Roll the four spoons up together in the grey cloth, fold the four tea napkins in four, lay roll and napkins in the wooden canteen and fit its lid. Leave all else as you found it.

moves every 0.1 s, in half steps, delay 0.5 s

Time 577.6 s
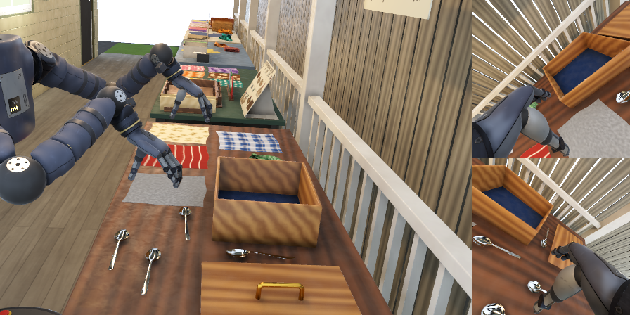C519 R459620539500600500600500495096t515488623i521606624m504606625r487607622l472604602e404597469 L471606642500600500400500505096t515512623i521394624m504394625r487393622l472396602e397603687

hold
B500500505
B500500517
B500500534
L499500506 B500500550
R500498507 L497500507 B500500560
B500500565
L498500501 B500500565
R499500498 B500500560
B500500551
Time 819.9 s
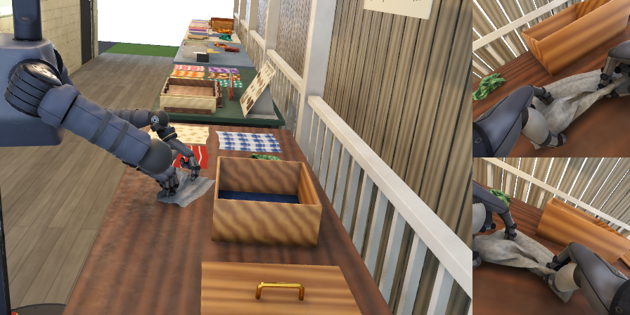C519 R460666626527594523596476486000t517538625i524551626m505546624r489543556l478542551e457609549 L464666660497596474401501515072t515497625i524410626m506410625r490460566l479460559e365627697

L490482500498498487500t500499500m500502500
L487488499499500491500t501495499i500505500m500505499r500500498l500500499
L487494499t500499500i500501500m500501500r500500499l500501500
L489496498499500498500t501492499i500503500m500503499r500500499l500500499
L490500500t500500501i500499500m500498500r500500501l500500501
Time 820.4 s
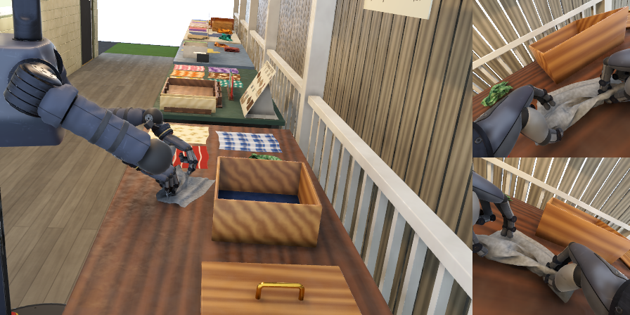C519 R460666626527594523596476486000t517538625i524551626m505546624r489543556l478542551e457609549 L464660659512595472402516515043t515484624i524426625m506425625r490460566l479460559e359626698

L493502500
L494504499m500498501
L496508501t500501500
L496512501
L497516500
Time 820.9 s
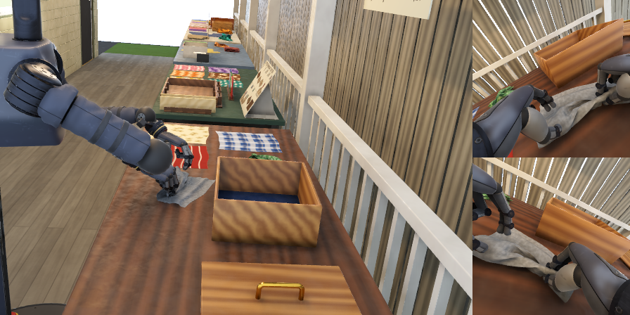C519 R460666626527594523596476486000t517538625i524551626m505546624r489543556l478542551e457609549 L462657659519594471404524513034t515478624i524429625m506429625r490460565l479461559e353626699

L499516498
L500516500
L500514500
L500512500
L500510500
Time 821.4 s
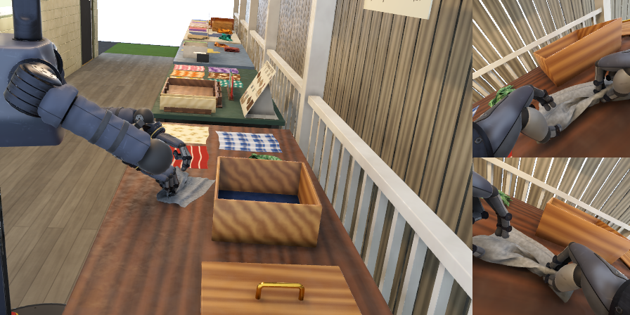C519 R460666626527594523596476486000t517538625i524551626m505546624r489543556l478542551e457609549 L460659659519594471404524513035t515478625i524428625m506427625r490460566l479461560e351626699

L500508500
hold
hold
Lt499500500
hold
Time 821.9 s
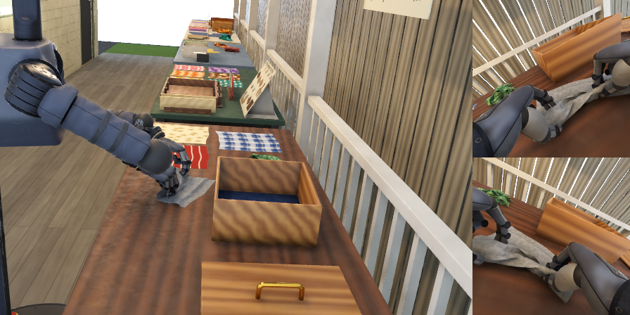C519 R460666626527594523596476486000t517538625i524551626m505546624r489543556l478542551e457609549 L460663659519594471404524513036t515479625i524428625m506428625r490460566l479461560e351627698

Lt500495500i500503500m500504500
Lt500494500i500504500m500505500
Li500504500m500505500
Lt500494500i500504500m500505500
Lt500494500i500505500m500505500
Lt500493499i500502500m500505500
Lt500495499i500499500m500505500
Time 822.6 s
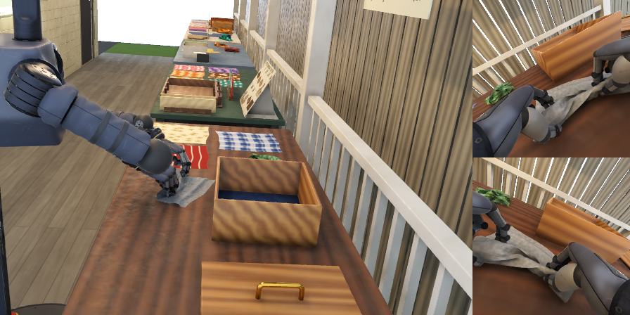C519 R460666626527594523596476486000t517538625i524551626m505546624r489543556l478542551e457609549 L460664659519594471404524513033t515477625i524429625m506429625r490460566l479461560e350627698

Lt500497499m500505500
Lm500506499
Li500501500m500507499
Lm500507499
Lt500495499i500502500m500503499
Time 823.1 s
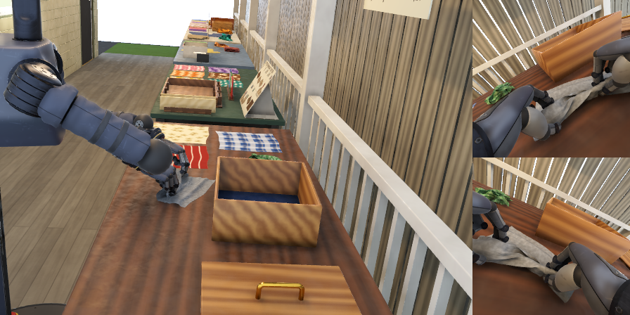C519 R460666626527594523596476486000t517538625i524551626m505546624r489543556l478542551e457609549 L460664660519594471404524513025t515474625i524432626m506437626r490460566l479461560e350627698

Lt501488498i499505499m500505497r500500499l500500499
Lt502481495i499508498m499508495r500500497l500500497
Lt502478494i499509498m499511495l501500497
Lt501484496i500505499m499508497r500500497
Lr500500497l501499498
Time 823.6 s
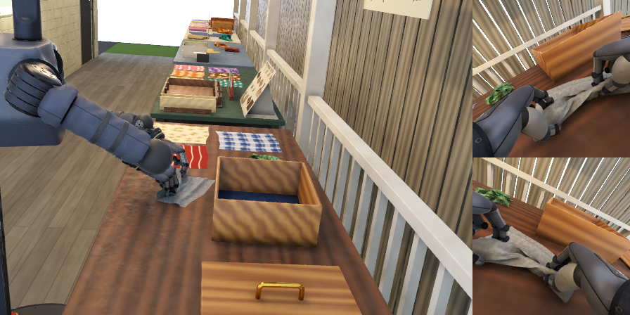C519 R460666626527594523596476486000t517538625i524551626m505546624r489543556l478542551e457609549 L460664659519594471404524513025t515476625i524431626m506440627r490460566l479461560e350627698

Lt501484496m500509496l500500498
Lr500500497l500500498
Li499504499r500500497l500500498
Lt501483495l500499498
Lm499510496r500499497l500499498
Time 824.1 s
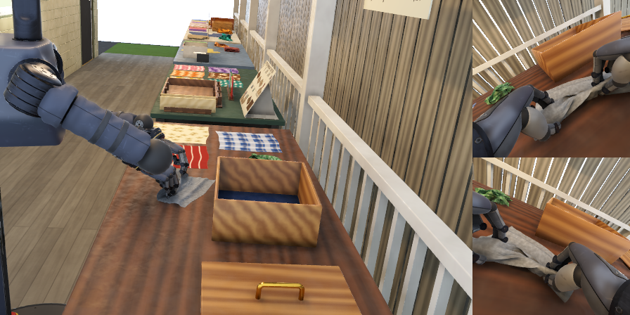C519 R460666626527594523596476486000t517538625i524551626m505546624r489543556l478542551e457609549 L460664660519594471404524514022t515474625i524435625m506439626r490460562l479460556e350627698

Lt501482495l500499498
Li500505499l500499498
Lr500499499
Lt501482495
Lt501481495i499505498r499499499
Lm499511496r499499499
hold
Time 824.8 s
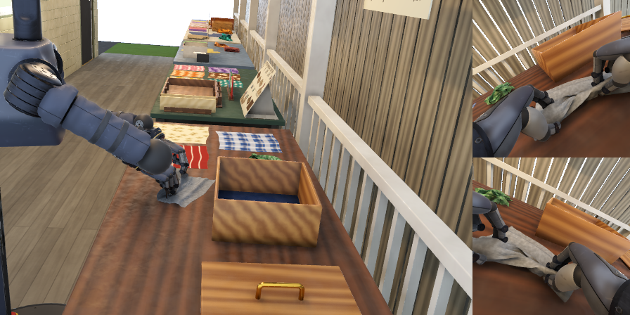C519 R460666626527594523596476486000t517538625i524551626m505546624r489543556l478542551e457609549 L460664660519594471404524514021t515473625i523435625m507439626r490459558l478459552e350627698

Lt501480495i500505499r500499499
Lm499511495
hold
Lt502480494i499506498m500512495r500499500
Lm500512495
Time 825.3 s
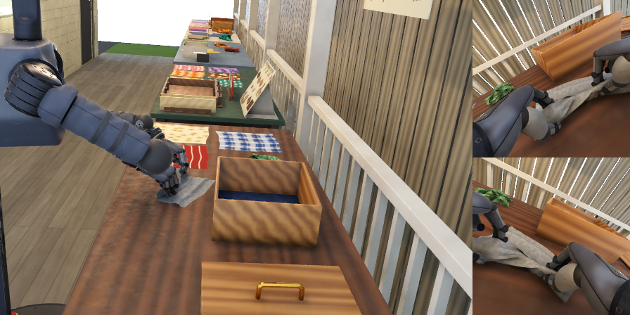C519 R460666626527594523596476486000t517538625i524551626m505546624r489543556l478542551e457609549 L460664660519594471404524514021t515473625i523436625m507439626r490458556l478458551e350627698

hold
hold
hold
hold
hold
Rt500519493
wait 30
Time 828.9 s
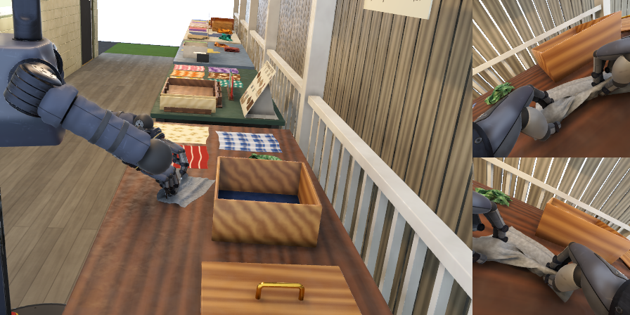C519 R460666626527594523596476486000t517538625i524551626m505546624r489543556l478542551e457609549 L460664660519594471404524514020t515473625i523436625m507439626r490457556l478458551e350627698

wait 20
R503498500501500512500 L504498499501500509500
R504498499502500523500 L509496499504500519500
R506498498503498528500 L510496497504500526500t501480494
R506498498504498529500e512486472 L510496497503498528500
R504496499504500529500 L510496497504498526500t501483495i500505499m499511495
R504496499504500529500 L509496499505500528500t501482495i500506499m499512495
R506498498504498529500 L509496499504500529500t502481495
R506498498504498529500 L512498499503500528500
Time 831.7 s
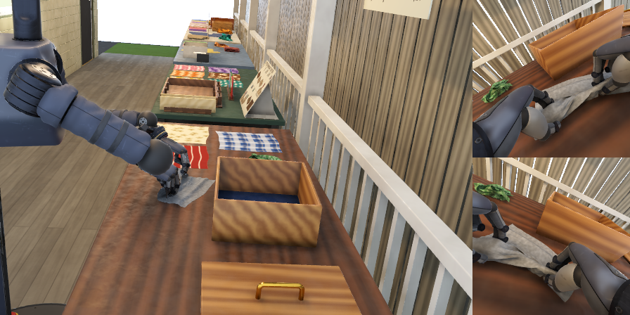C519 R460666626517596524598487486000t517538625i524551626m505546624r489543556l478542551e458609547 L461664659509596473402514514020t515472625i523436624m507439626r490457556l478458551e354627698

R506498498504500529500 L512498499504500526500t502483495
R506498498504500529500 L509500499505500528500t502481494i499507498
R506498498504500529500e506492481 L509500499504500529500t501486496i499504499m499510496
R504498499504500529500 L510500500504500529500
R504498499505500528500 L510500500504500526500t501485496m499511496
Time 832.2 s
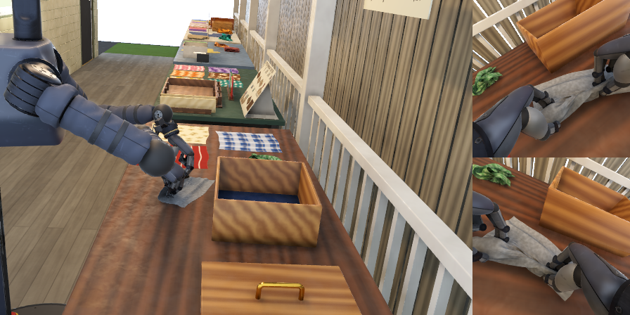C519 R461665626490596527598514487000t517538625i524551626m505546624r489543556l478542551e460606539 L462663659483596476402486513019t515471624i524436625m507438627r490457556l478458551e369625697

R506498498505500528500 L509502499504500526500t501483495i499505498m498512495
R505498497504498529500 L509502499505500528500t501486497i500504499m498511496
R503498498504498529500 L509502499505500528500t501484496i500505499m499511495
R506498498504500529500 L510500500504498526500t502482495m499512495
R506498498505500528500 L509500499504500526500t502480494i499506498m499513494
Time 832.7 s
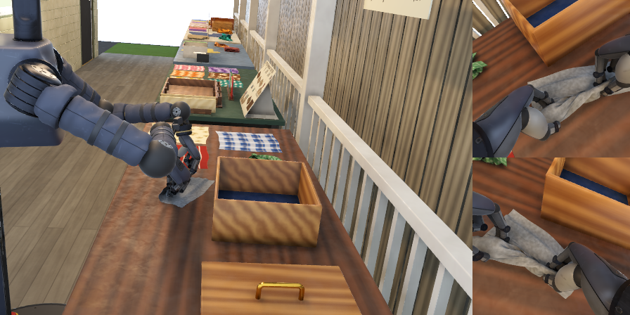C519 R461665626464588531590541487000t517538625i524551626m505546624r489543556l478542551e461605534 L464663659457588480410458513020t515472624i523436625m507438627r490457556l478458551e385621694

R504496499507500530500 L509500499505500528500
R502496499505500528500 L507502500505500528500
R502498499504500526500 L507500500503500525500
R502498499505500524500 L506500498504500522500
R502498499503498515500
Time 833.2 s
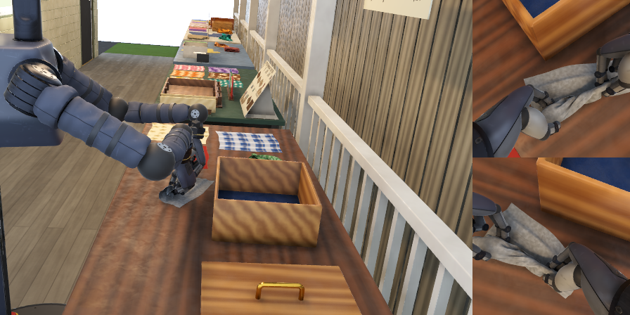C519 R462664626443575533577563489000t517538625i524551626m505546623r489543556l478542551e460606532 L465663659437575482423437510020t515472625i524436625m507438627r490457556l478458551e400616687

R500498500 L500500500501500502500
R498498501500500500500
hold
hold
L500498500500498497500
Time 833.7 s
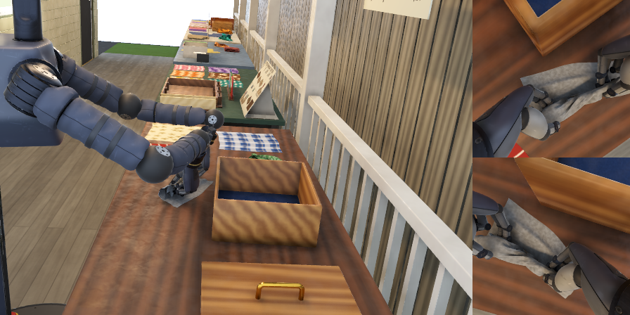C519 R462663626425556536557582492000t518538625i524552626m505545623r489543556l478542551e459608533 L467662659418556485443418508019t514472625i523437625m506438627r490457556l478458551e413609677

L498496501500498493500t502489497i500500499m500505497r500501502l500501501
L500496500499500488500t501505500i500489501m500490499r500503504l500501503
L502498499500500486500t501516500i500483501m500481499r500502508l501503506
L504498499500500486500t501519500i500483501m500481499r500501505l501502507
L507496500498500487500m500485499r500500503
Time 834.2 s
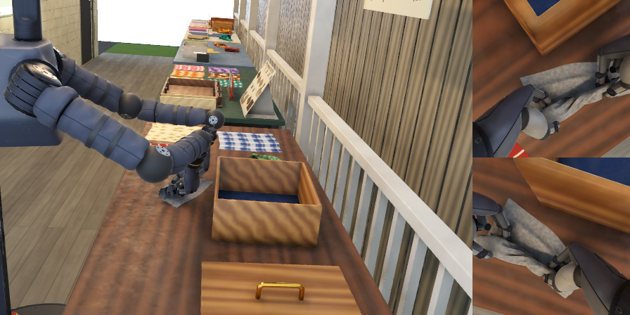C519 R462663626425555536556582492000t518538625i524552626m505545623r489543556l478542551e459608533 L466662659418556485443418508019t514472625i523437625m506438627r490457556l478458551e414609677

L510498500497500490500t500506500i500496500m500490499r500500502
L513500501499500491500m500492499r500500502
L513500501499500491500i500501500r500500502l500500501
L510498500499500491500t500499500r500500502
L507496500499498488500
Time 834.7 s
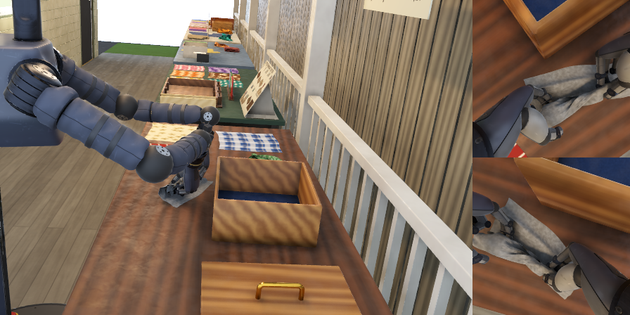C519 R462663626425555536556582492000t518538625i524552626m505545623r489543556l478542551e459608533 L467661659425565485434426509050t515486625i523419626m506422626r490459563l479461558e409611681

L504496499498498487500m500498501
L500498500497500485500m500502501
L496498501498500484500m500504501
L493500500498500484500m500504500
L493502500497500482500
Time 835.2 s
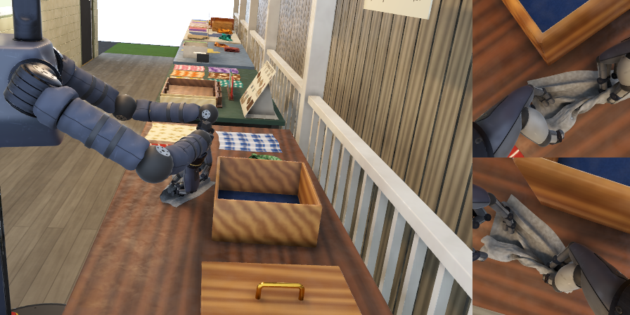C519 R462663626425555536556582492000t518538625i524552626m505545623r489543556l478542551e459608533 L471661659432571484427432510058t515489625i523417626m506414624r490459566l478461560e408612682

L496500501497500485500
L496500501499500491500
L497500500499500496500
hold
hold
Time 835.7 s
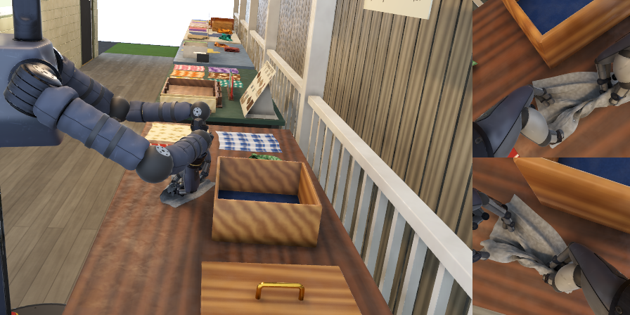C519 R462663626425555536556582492000t518538625i524552626m505545623r489543556l478542551e459608533 L471661659442580482419443510057t515489625i523418626m506416625r490459566l478461560e401616686

L504488499500504490500t500496500i500504500m500504500
L510476497500506483500t500490500i500511500m500511500
L515474497501508477500t500489499i500505499m500505499r500500499l501500499e486496515
L519480496500512473500t500499500i500502500m500502500r500501500l501500500
L522490496502514472500t500497500i500503500m500503500
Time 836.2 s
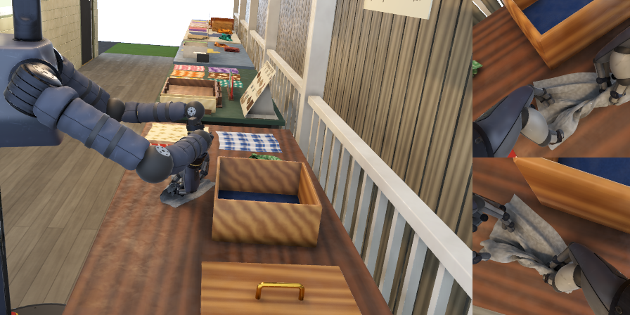C519 R462663626425555536556582492000t518538625i524552626m505545623r489543556l478542551e459608533 L470662659449584481414450511056t515489625i523418626m506417625r490459566l478461560e397618689

L525498494502516472500t501486498i499510499m500508499r500500499l500499499
L527502493503516473500t500498500i500503500m500502500r500499500l500499500
L528504495505514472500t500492498i500505499m500504499
L528508495503514470500t499506501i501497501m500499501r500500501l500500501
L525512494503514473500
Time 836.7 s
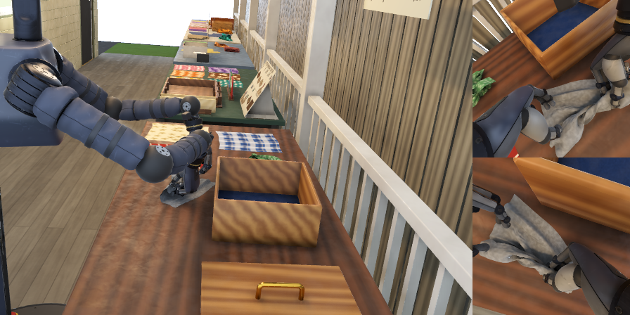C519 R462663626425555536556582492000t518538625i524552626m505545623r489543556l478542551e459608533 L475657658465592485407468519042t515481624i523424625m506424625r490460566l479461559e394617691

L518518497502510482500i500497500
L510524497500506490500
L506526498
L502524499
L500520500
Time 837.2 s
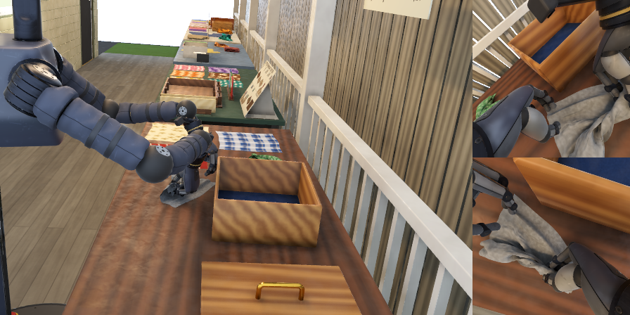C519 R462663626425555536556582492000t518538625i524552626m505545623r489543556l478542551e459608533 L483658657487599491405490531028t515473623i523431625m506429624r490459566l479460559e391620691

L499518498
hold
L500502500
hold
hold
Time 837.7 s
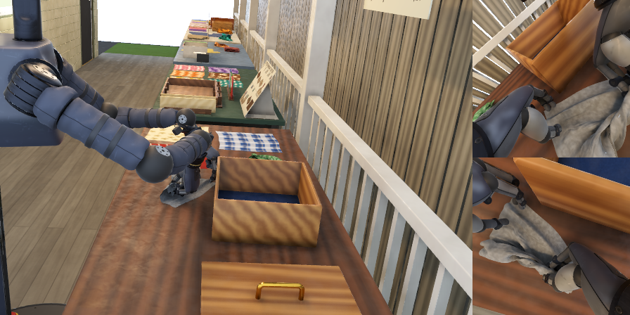C519 R462663626425555536556582492000t518538625i524552626m505545623r489543556l478542551e459608533 L486665657496600492407499536035t515478624i523428625m506428625r490460566l479461560e390623689

L500500500
L500502500
L499504498
L499506498
L499506498
L499508498
hold
Lm500498501
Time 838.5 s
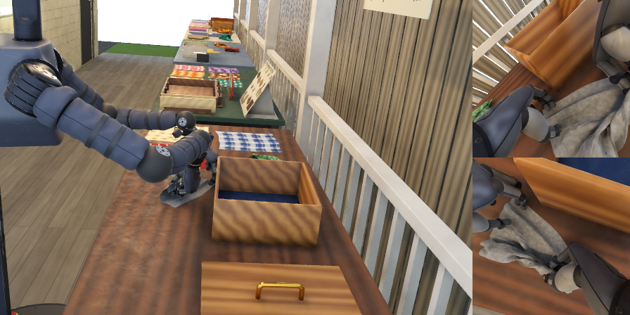C519 R462663626425555536556582492000t518538625i524552626m505545623r489543556l478542551e459608533 L486667657496600492406499535035t515478624i523428625m506428625r490460566l479461560e389623689

L497508500
hold
hold
L498510501t501500500m501497502
hold
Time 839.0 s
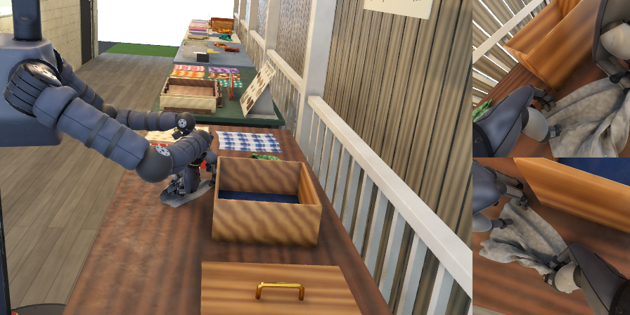C519 R462663626425555536556582492000t518538625i524552626m505545623r489543556l478542551e459608533 L486667656496600492406499535034t515478624i523428625m506429624r490460566l479461560e389624688

hold
L497510500m500496502
hold
Lt500496500i500503501m500501502
Lt500489500i500511500m500509501
Lt500493499i500503500m500502500
L496510501t502476493i499511497m499512496r500500498l500500498
Lt504463483i498518493m499518492r500500497
L497508502501500502500t505462480i497520492m499520491l501500497
L498506501t503476486m499513494r500500497
Lt503479488i498514495m499511496r500500497l501499497
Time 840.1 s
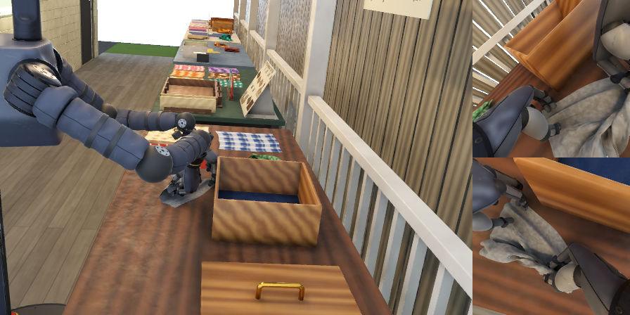C519 R462663626425555536556582492000t518538625i524552626m505545623r489543556l478542551e459608533 L487667656497600492406500535024t515472625i524434626m506434625r490460566l479461560e389624688

Lt502482491i499513496m500509497
L500508500t502486493i499511497m501506498r500500497l500500498
Lt500490496i499510498m501503500r500500497l500500498
L499510498t499496499i499506499m501500501l500500498
Lt499500501i499504500m501499502r500499497l500499498
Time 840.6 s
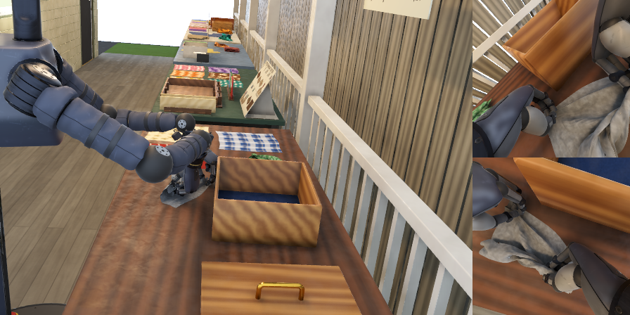C519 R462662626425555536556582492000t518538625i524552626m505545623r489543556l478542551e459608533 L486668656496600493407499536000t517452618i522441623m505445621r490460563l479461557e389624688

Lt498502502i499503500m501498502l500499498
Lt498504502i500501500m500497502
L497512500t498505502r499498499
Lt498504502m500497501r499499501l500500501
Lt499503502i500499501r500500502l500500502
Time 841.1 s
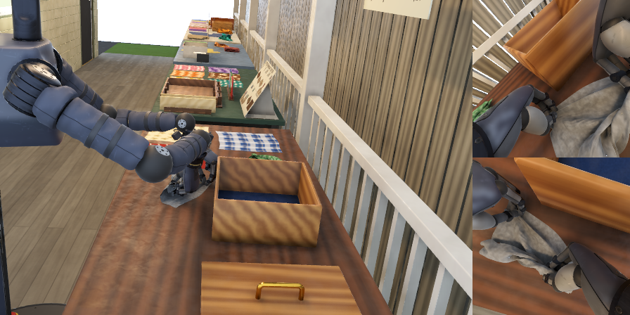C519 R462662626425555536556582492000t518538625i524552626m505545623r489543556l478542551e459608533 L487668656497600493406500535000t518453620i523442624m506448622r490460559l479460553e389624688

Lt499503501r500501504l501501503
Lt499504501m500497502r500501504l501501503
Ll501501503
Lr500500503
Li501498501l500500502
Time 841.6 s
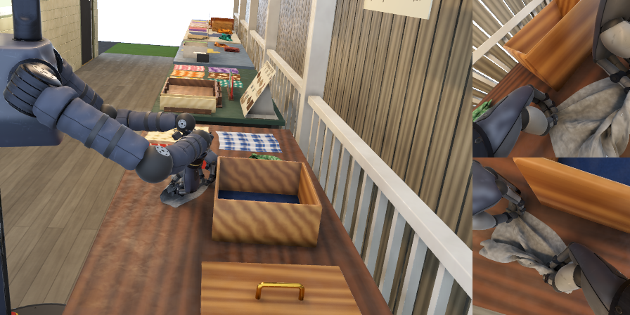C519 R462663626425555536556582492000t518538625i524552626m505545623r489543556l478542551e459608533 L487668656497600492406500535000t516458622i523444624m506447623r490458557l478459552e389624688

Lt500499500i501500500m500499501
Lt501486495i499506498m500505498
Lt503472486i498513494m499512494r500500498l500500498
L496510501t505465479i496518492m499516491r500500497
Lt505465478
L497510500t504467479r500500497l501499498
Lt503467479m499514492l501499498
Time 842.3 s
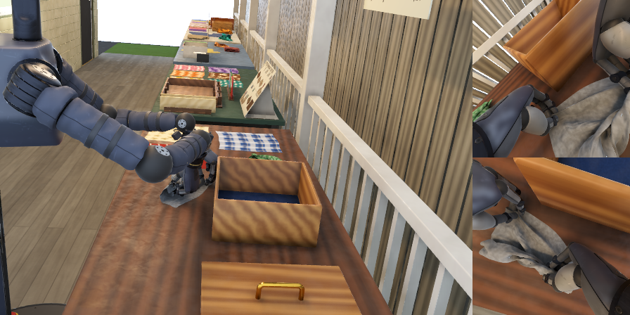C519 R462662626425555536556582492000t518538625i524552626m505545623r489543556l478542551e459608533 L487668656497600493406500535000t516460623i523444624m506446624r490459563l479460557e389624688

Lr500499497l501499498
Lt503467479i492517492l500499498
Lm498514491r500499498l500500498
Lt503467479i493518491l500499498
Li496522490r499499498
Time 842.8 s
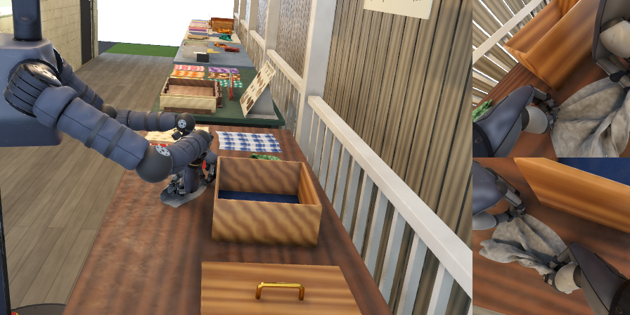C519 R462663626425555536556582492000t518538625i524552626m505545623r489543556l478542551e459608533 L487668657497600492406500535000t518454621i528446624m506450622r490459560l478460555e389624688

hold
hold
L500514503
hold
hold
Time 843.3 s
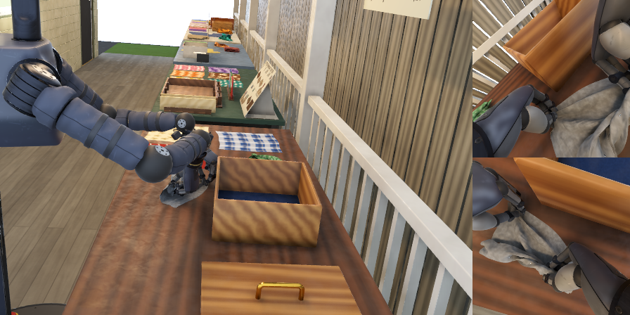C519 R462662626425555536557582492000t518538625i524552626m505545623r489543556l478542551e459608533 L486668656497600492407500536000t517453621i522443625m506451622r490458557l478459552e389624688

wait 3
L497506502500500500500
L493496505497498500500
L492486503496498498500
L491478501495498496500
L488476504494496495500
L485476503494496495500
L483478504494496495500i497525488
